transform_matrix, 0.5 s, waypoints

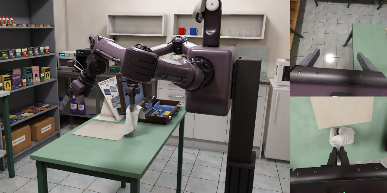R 529 -262 189, 0 0 -100, 0 -100 0, 8. L 549 308 336, 57 0 -82, 0 -100 0, 104. Base. Camera -143 1285 650, 35 -91 -23, -93 -36 2
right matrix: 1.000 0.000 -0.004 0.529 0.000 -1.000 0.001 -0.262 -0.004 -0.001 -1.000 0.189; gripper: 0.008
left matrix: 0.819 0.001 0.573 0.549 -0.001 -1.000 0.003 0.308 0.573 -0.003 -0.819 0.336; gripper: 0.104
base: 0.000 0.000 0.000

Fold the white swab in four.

right matrix: 1.000 0.001 -0.004 0.528 0.001 -1.000 0.001 -0.262 -0.004 -0.001 -1.000 0.189; gripper: 0.006
left matrix: 0.822 0.002 0.569 0.549 0.003 -1.000 -0.002 0.308 0.569 0.004 -0.822 0.336
